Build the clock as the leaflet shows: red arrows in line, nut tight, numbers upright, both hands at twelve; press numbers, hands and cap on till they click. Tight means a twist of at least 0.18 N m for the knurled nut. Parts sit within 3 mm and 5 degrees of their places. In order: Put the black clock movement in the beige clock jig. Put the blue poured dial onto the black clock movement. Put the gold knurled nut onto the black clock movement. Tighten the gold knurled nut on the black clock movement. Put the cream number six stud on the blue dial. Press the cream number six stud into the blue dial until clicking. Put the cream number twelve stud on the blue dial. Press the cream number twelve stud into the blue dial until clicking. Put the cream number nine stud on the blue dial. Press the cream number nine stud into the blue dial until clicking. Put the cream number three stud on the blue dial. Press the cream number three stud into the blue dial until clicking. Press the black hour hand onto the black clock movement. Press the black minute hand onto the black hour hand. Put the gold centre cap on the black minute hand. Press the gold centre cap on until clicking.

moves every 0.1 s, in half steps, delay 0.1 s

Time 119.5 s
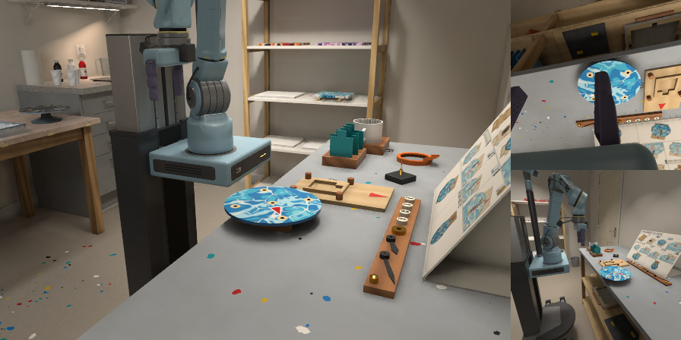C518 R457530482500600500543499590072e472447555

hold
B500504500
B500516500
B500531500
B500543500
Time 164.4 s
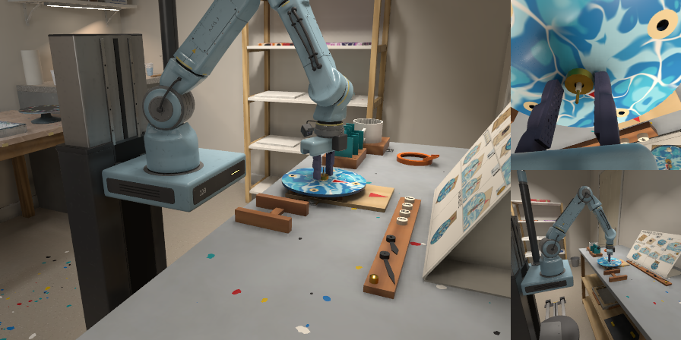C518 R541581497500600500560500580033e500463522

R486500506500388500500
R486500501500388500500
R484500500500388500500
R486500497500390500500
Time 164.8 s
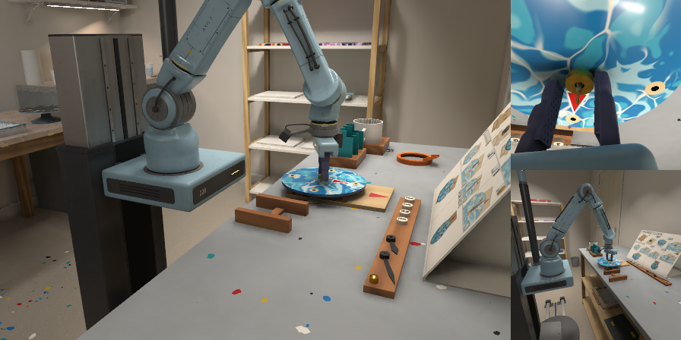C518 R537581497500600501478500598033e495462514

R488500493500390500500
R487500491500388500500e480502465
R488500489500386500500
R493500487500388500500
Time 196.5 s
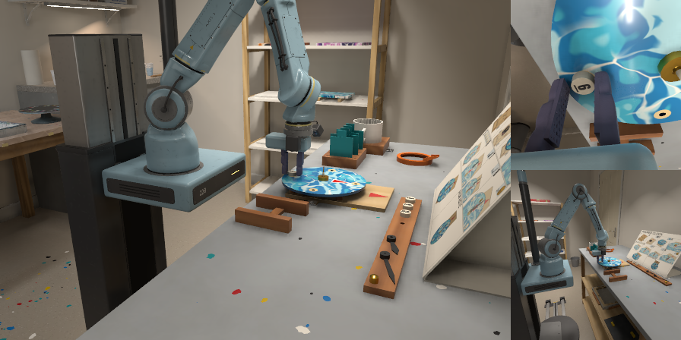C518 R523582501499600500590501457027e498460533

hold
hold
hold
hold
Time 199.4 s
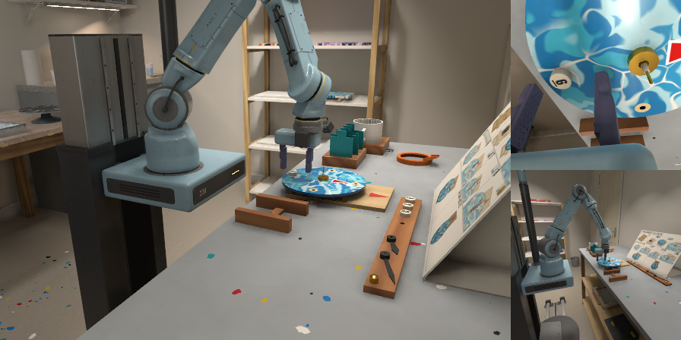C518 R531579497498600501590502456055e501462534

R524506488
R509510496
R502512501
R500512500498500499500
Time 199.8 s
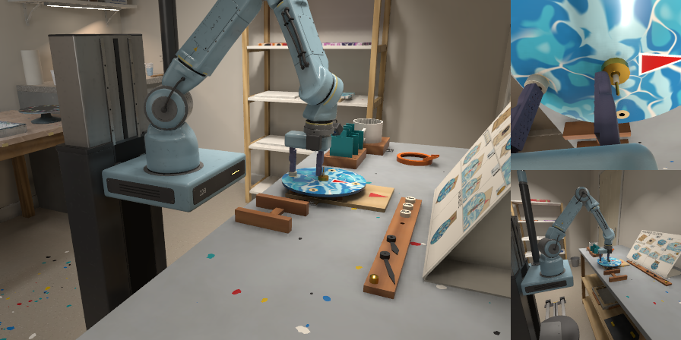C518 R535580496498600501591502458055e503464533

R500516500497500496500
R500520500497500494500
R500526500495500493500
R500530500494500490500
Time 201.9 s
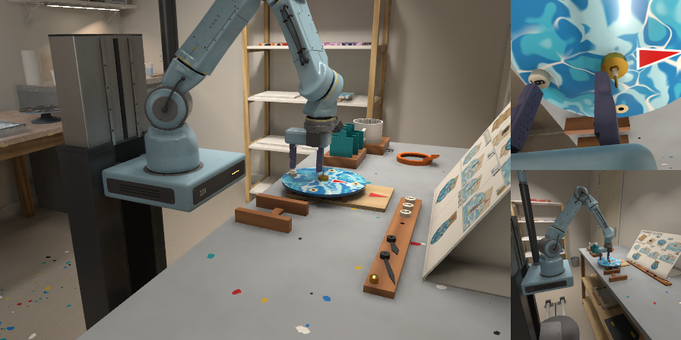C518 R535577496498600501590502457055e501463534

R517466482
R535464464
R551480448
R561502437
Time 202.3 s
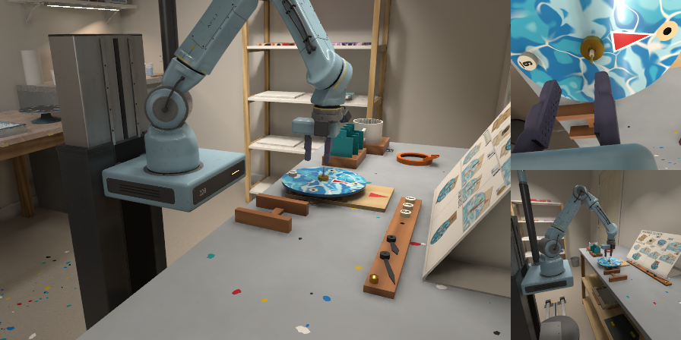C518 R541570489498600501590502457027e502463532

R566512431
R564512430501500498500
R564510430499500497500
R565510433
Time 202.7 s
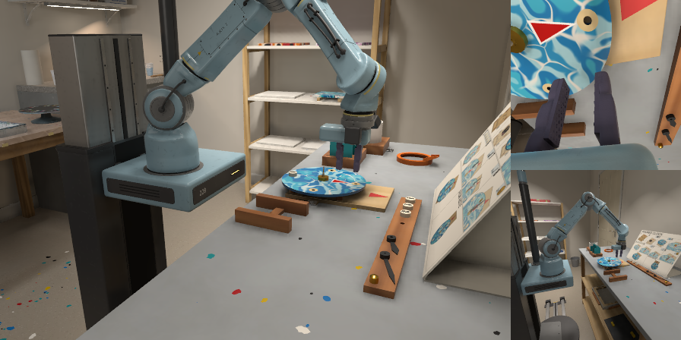C518 R556573473498600501590502457027e513474523

R565510433
R564512430
R566512431
R562512435499502497500
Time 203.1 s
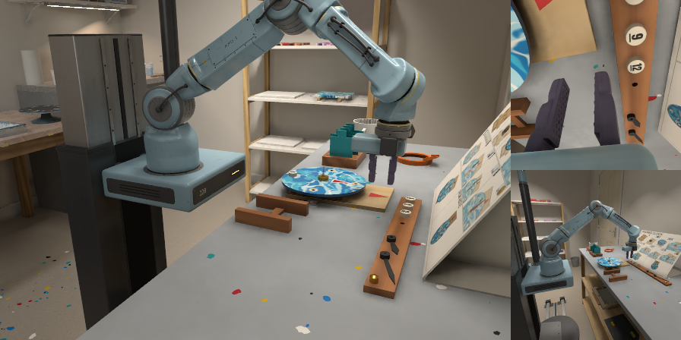C518 R571575459499600501590502457027e521488512

R545524454
R526532473
R512522490
hold
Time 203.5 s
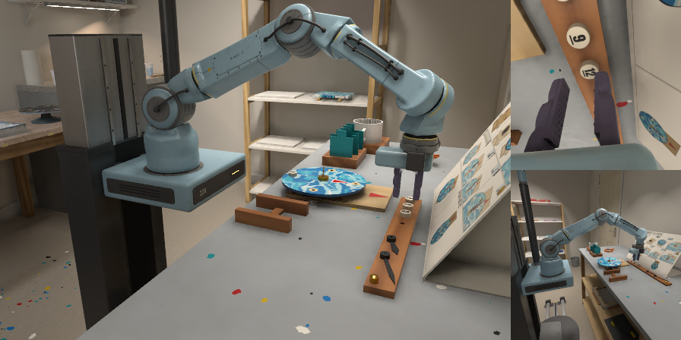C518 R578580452499600501590501456027e525498505

hold
hold
hold
R496518491
R493534483
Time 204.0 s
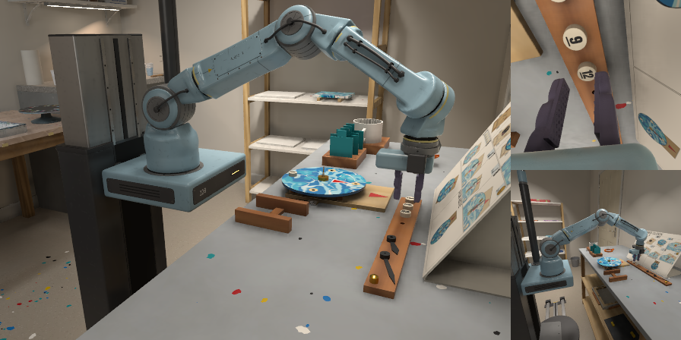C518 R578580452500600500590500456027e525499505

R496534486
R497524496
R497516501
R497508501
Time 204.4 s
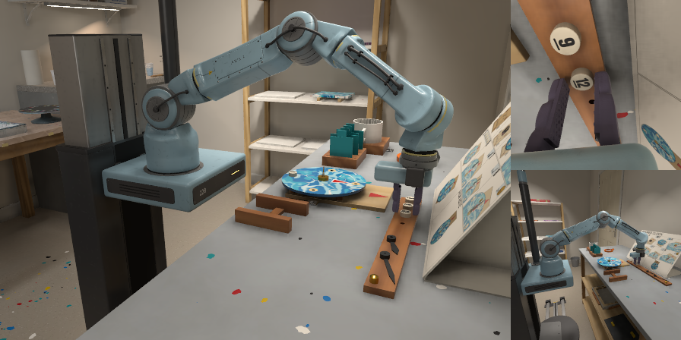C518 R577587449500600501590501456027e526502503

R496502503
hold
hold
R500500500500500500473
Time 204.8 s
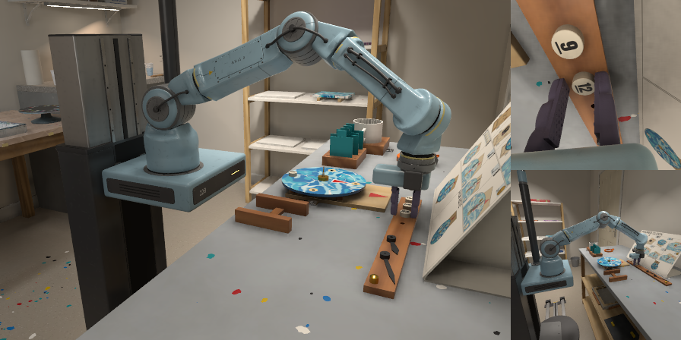C518 R576588450500600500590500456027e526502503

hold
hold
hold
hold
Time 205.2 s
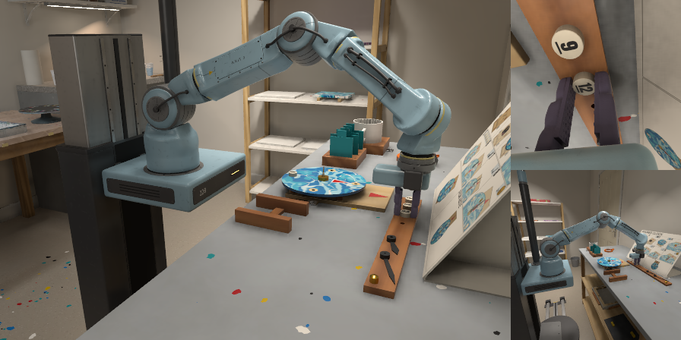C518 R576588450500600500590500456019e526502503

hold
R500496500
R500482500
R498468504
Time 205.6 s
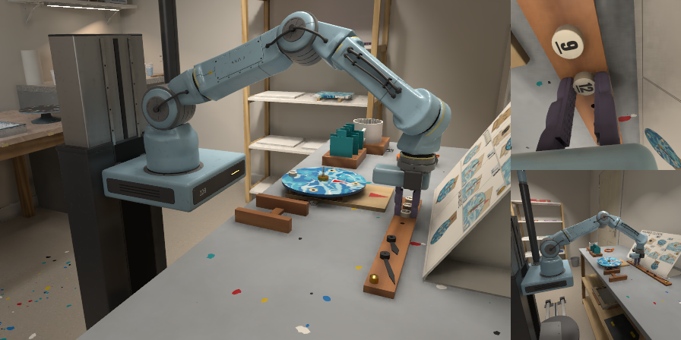C518 R576587450500600500590500456019e525501503

R489464526
R476466549
R468474569
R462484575
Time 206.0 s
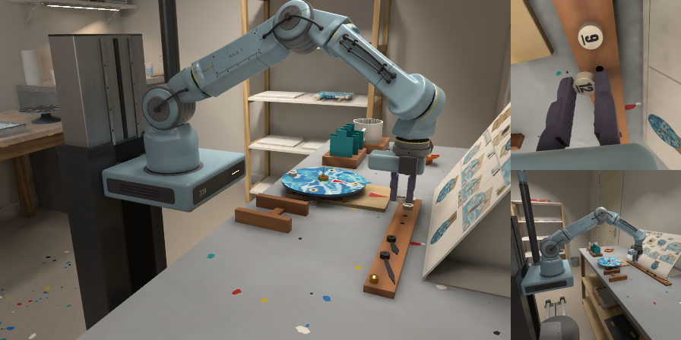C518 R572579457500600500590500456019e522490512

R460490579502498501500e481448562
R460490580
R462490580
R463492573
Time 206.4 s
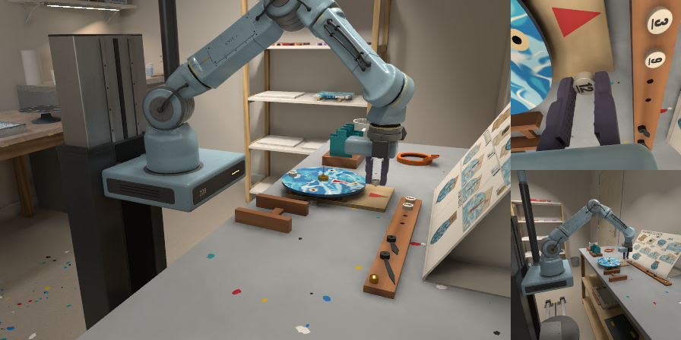C518 R564577474500600501590500457019e517479525

R473504556
R485516533
R493514512
hold
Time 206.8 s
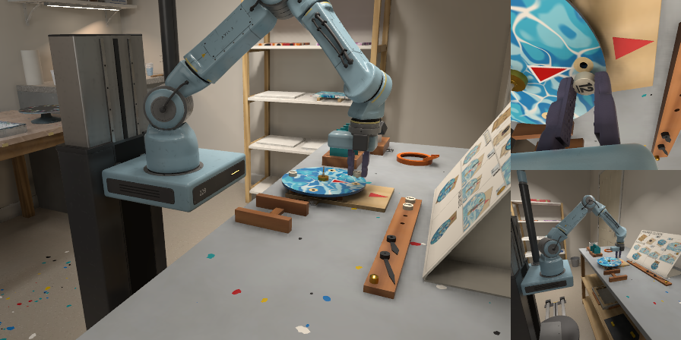C518 R558579485500600501590501457019e515475529

R500500500
hold
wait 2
R500508500
R502516501
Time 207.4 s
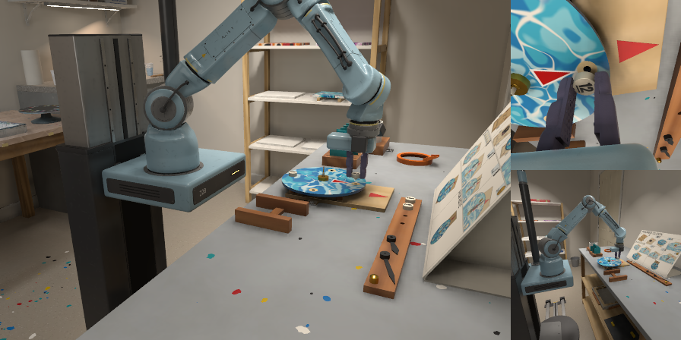C518 R558579485500600501590501457019e515476529

R502518501
R500512500
R498508499499498502500
R500506500
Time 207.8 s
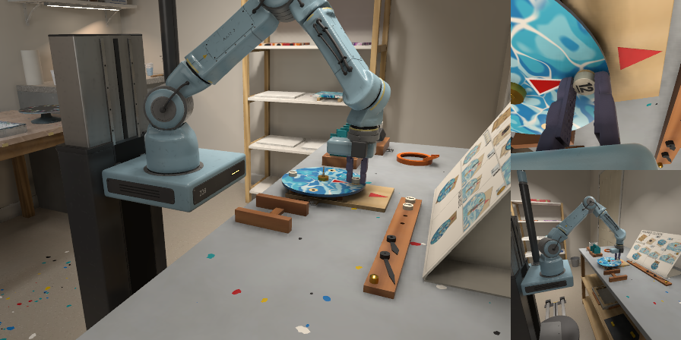C518 R558582485500600501590501457019e516477529

R500504500500500500500
R500502500500500500508
R500502500500500500500
R500502500500500500510
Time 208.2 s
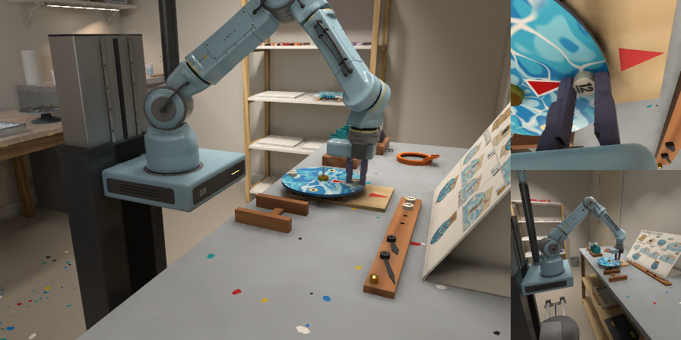C518 R558582485499600501591501458020e517478529

hold
R500500500
hold
R503500499
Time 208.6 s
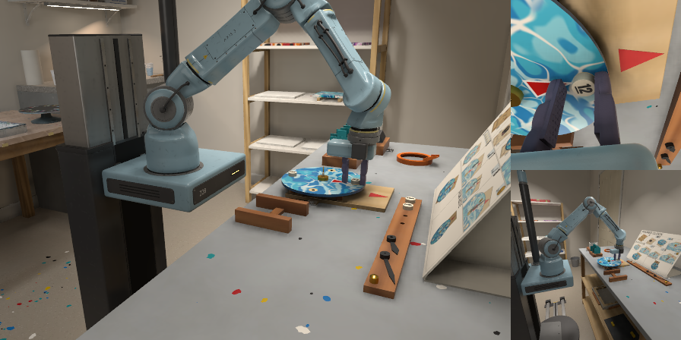C518 R558583485499600501591501458029e517478529

R504496497
R504492497500500500525
R501484498
R500478500
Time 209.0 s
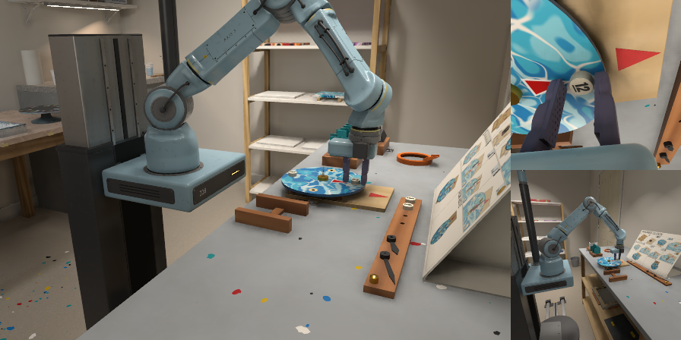C518 R559581484499600501591501458037e516477529

R500484500
hold
hold
hold
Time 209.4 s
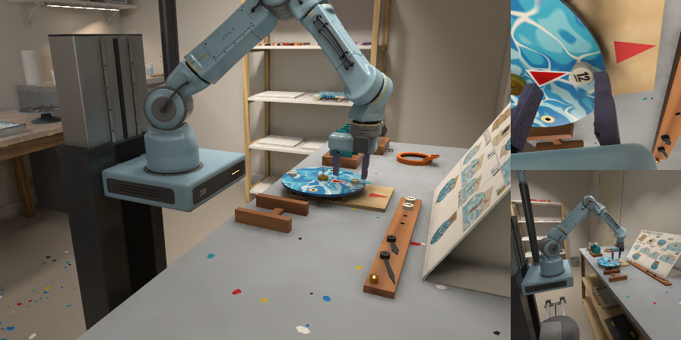C518 R559579484499600501591501458054e515476529

hold
R485500508499500497500
R472500515497500496500
R477504513
R493510505
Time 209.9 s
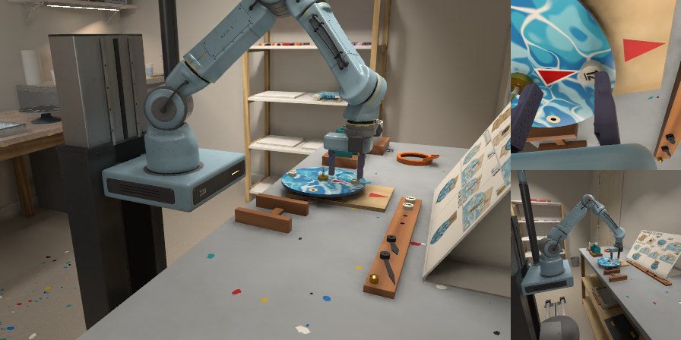C518 R555579486501600500591499458054e513473531

R500514500499500497500
R500514500498500495500
R498518499
R500526500
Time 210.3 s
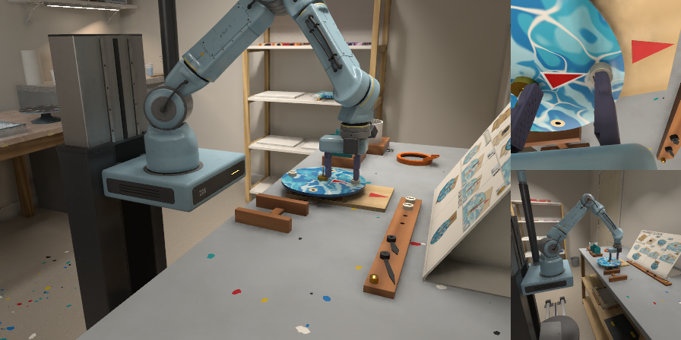C518 R555580486503600499591497458054e513473530

R500534500
R500540500
hold
hold
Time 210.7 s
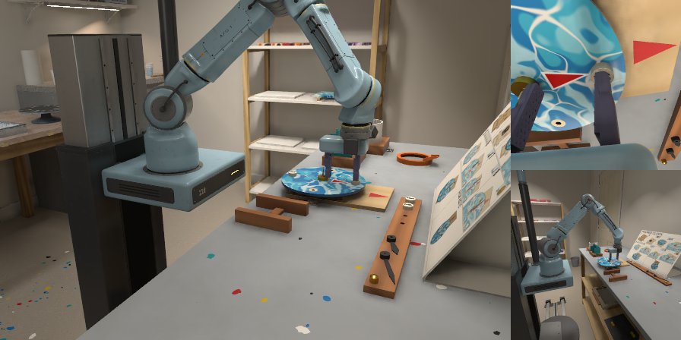C518 R555580486501600500591499458054e514474530

R501526498
R501516498
R501508498497500496500
R501500498498500499500
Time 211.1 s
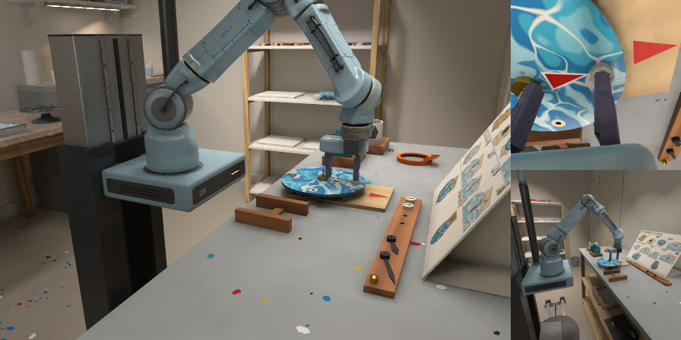C518 R555580486501600500591499458054e513474530

R501490498
R500482500
R500484500
R500494500500500500500
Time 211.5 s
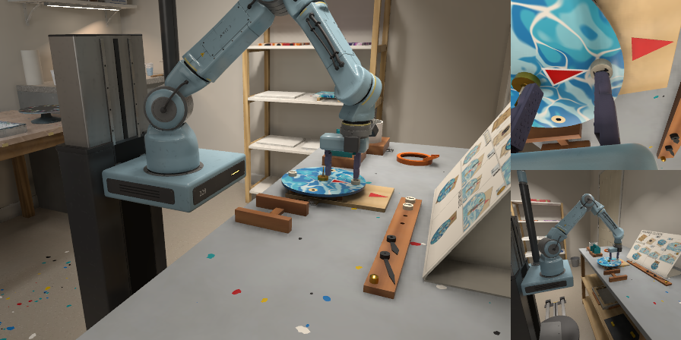C518 R555578486501600499591499458054e512472531

hold
hold
hold
R501490498
R504478497500496500473
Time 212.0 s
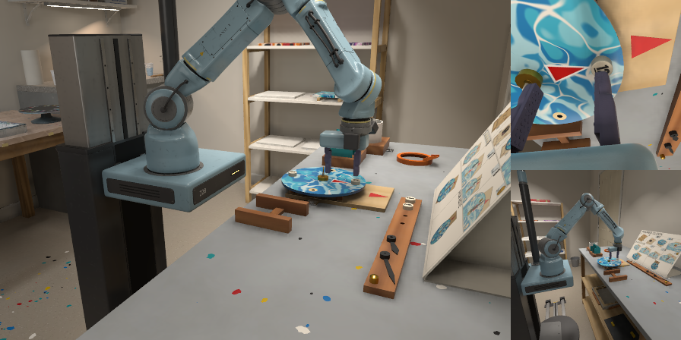C518 R555577486501600500591499458054e512472531

R517476484500468500500
R530486469500438500500
R541498456500418500500
R545510454499408502500
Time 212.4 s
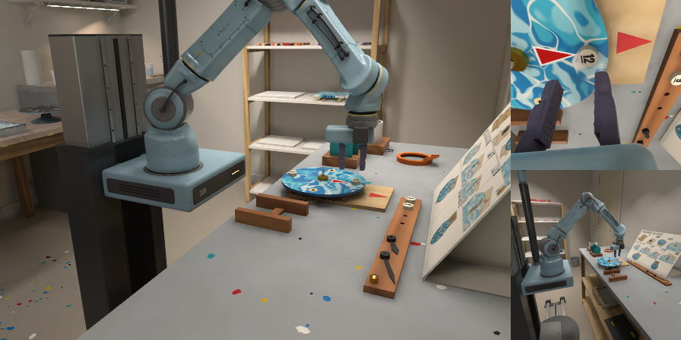C518 R559573482501600500599499489027e511473523

R546516452499406502500
R548516453500404500500
R545514454500406500500
R544514455499410502500
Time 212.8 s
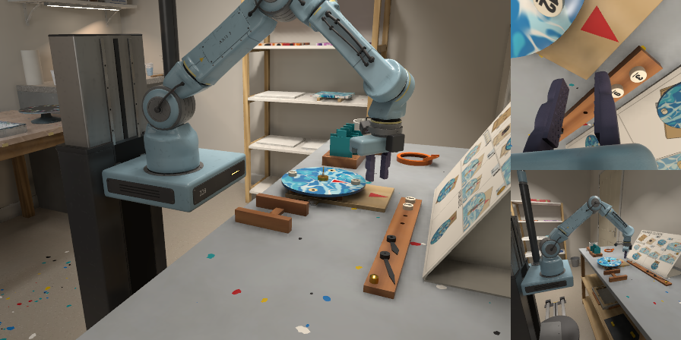C518 R570576471500600501582499557027e515481509

R537518461499426502500
R526518473500446500500
R513512489500472500500
hold
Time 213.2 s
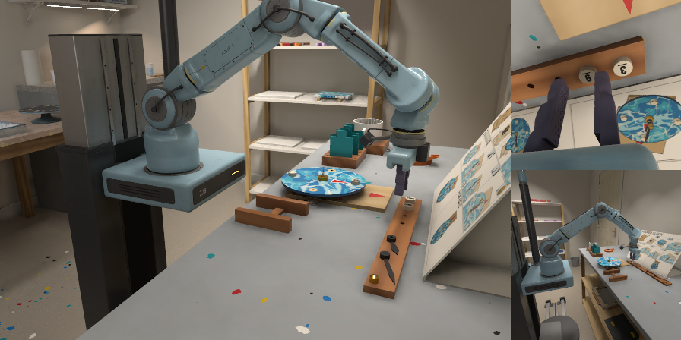C518 R577580464499600501545500590027e517489501

R500500500
hold
hold
hold
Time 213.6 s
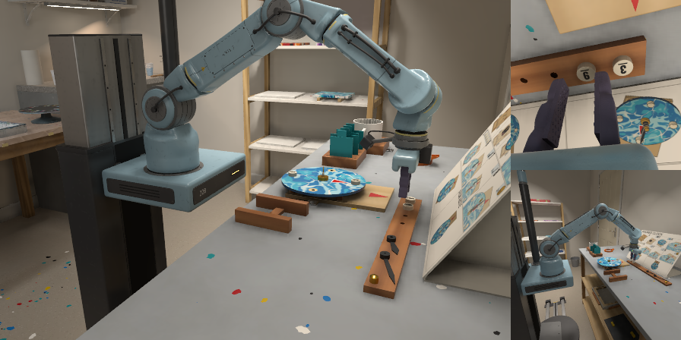C518 R577580464499600500544500590027e517489501

R509518496
R518534492501498498500
R515536492
R504524497500500500500
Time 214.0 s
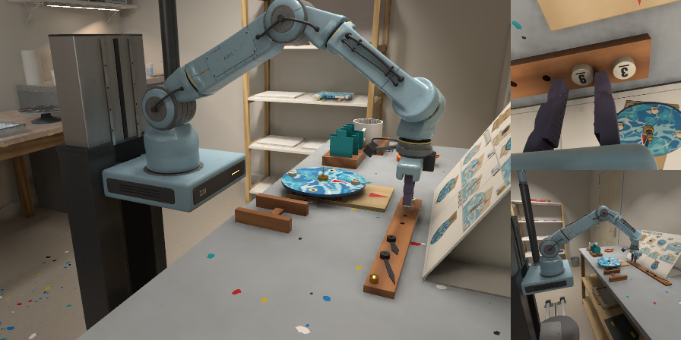C518 R580585463500600501543499590027e519493499

R498514499
R497508496
hold
hold
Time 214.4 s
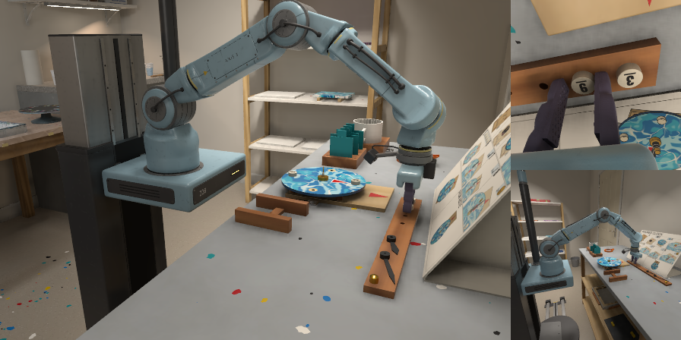C518 R579587462500600501543499590027e520495499

R500500500500500500473
R500500500
hold
hold
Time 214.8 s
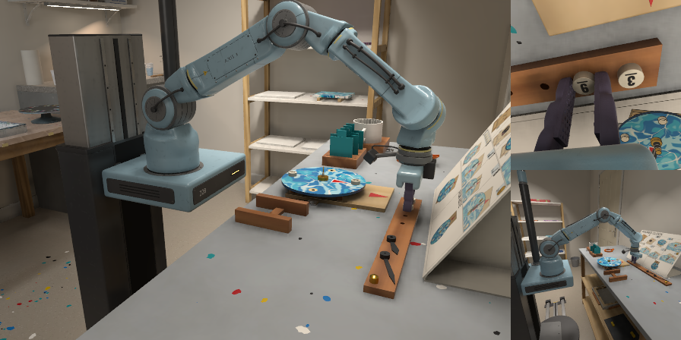C518 R579588462500600501543499590020e520495499

hold
hold
R500498500
R500482500
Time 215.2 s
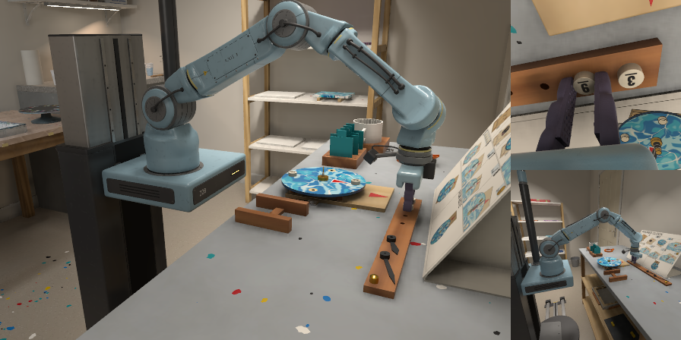C518 R579587462500600501543499590019e520495499

R497466505
R482462529
R466468559
R453476579
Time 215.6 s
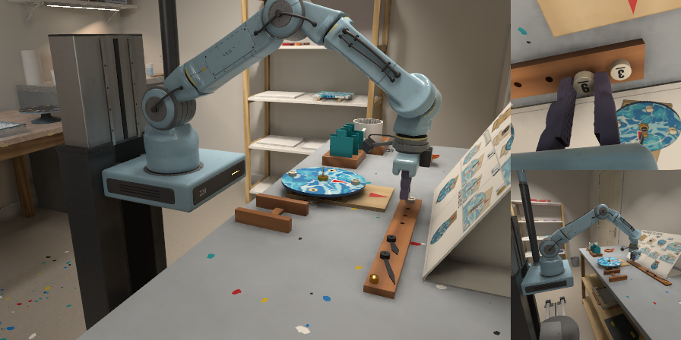C518 R575580468500600501543499590019e516486504

R449488588
R445492591
R444492593
R446492589
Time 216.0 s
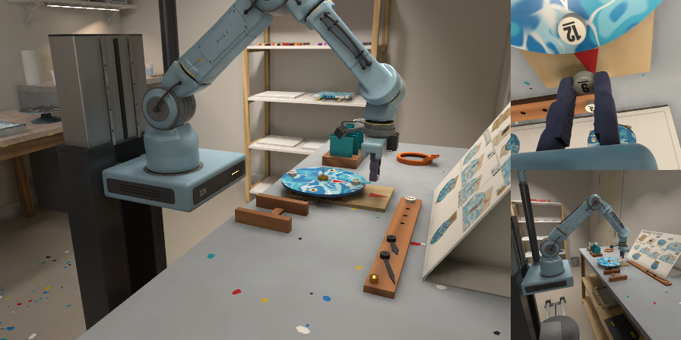C518 R563578488500600500543500590019e509472515

R448494590
R447492592
R449494588
R459506569
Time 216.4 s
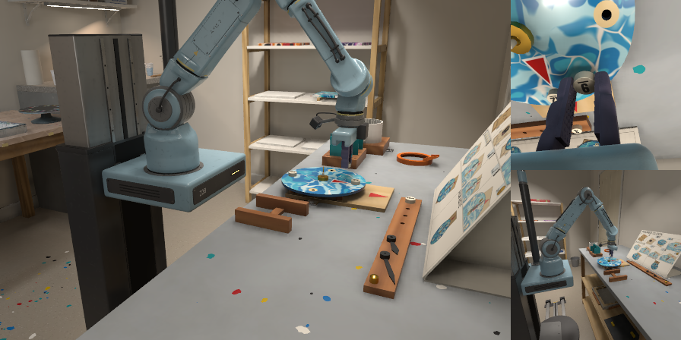C518 R551576508500600500543500590019e501463526

R473516542
R488514518
hold
hold
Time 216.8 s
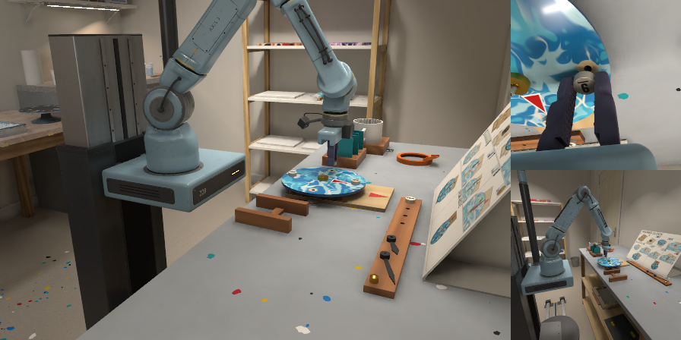C518 R547579513499600501543500590019e500462528

hold
hold
R499508502500498500500
R499516502
R502514501
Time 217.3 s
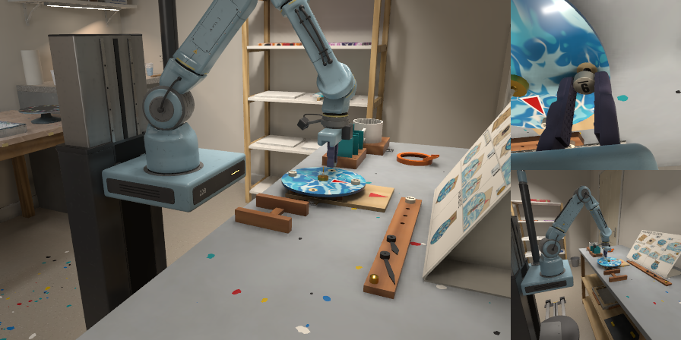C518 R547580514499600501542500591019e502463528

R502510501
R500508500
R500506500
R500504500
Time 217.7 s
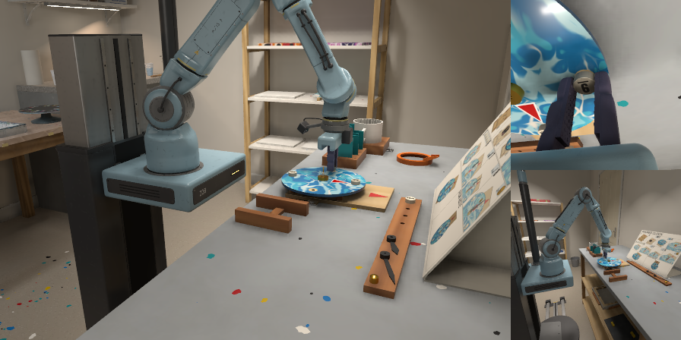C518 R548582514499600501542500591019e503464528

R500502500498498499508
hold
R500502500500500500510
hold
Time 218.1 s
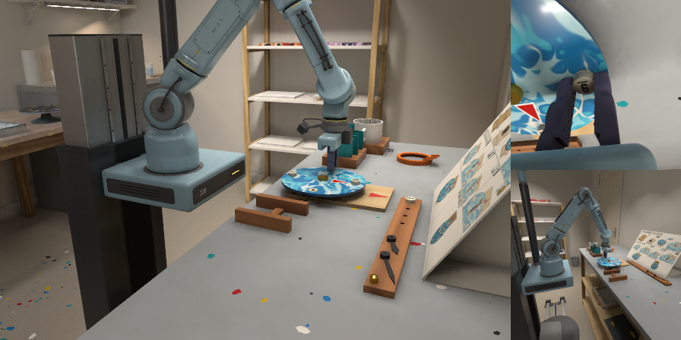C518 R548582514500600500542500591026e503464528

hold
hold
R502498501
R501496503
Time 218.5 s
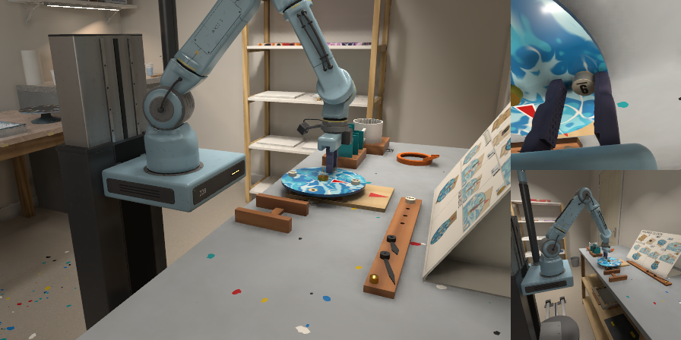C518 R548582514500600500542500591029e503464528

R501492503500500500525
R501486503
R502480501
R500486500
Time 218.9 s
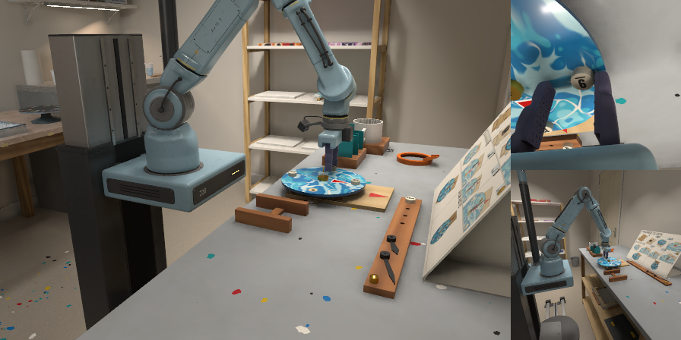C518 R548579514500600500542500591054e501463529

R500494500
hold
hold
hold
R492500485503500499500
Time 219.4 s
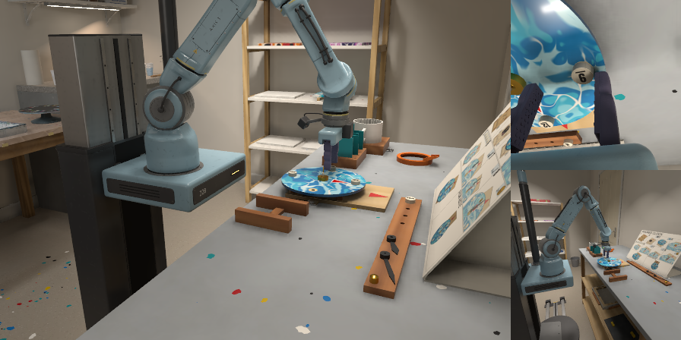C518 R548579514500600500542500591054e501463529

R485502472
R489506478503502499500
R497510494
R501512498503500499500
